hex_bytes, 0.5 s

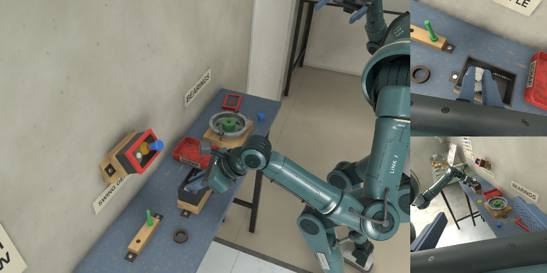R 401 385 1068, -71 25 -65, -69 -8 72, 110. L -35 657 603, -69 70 19, 26 -1 97, 12. Camera 1530, 0 64 77, 100 0 0

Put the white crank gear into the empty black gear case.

8008008008008008000007CB7FE833800800800FF9
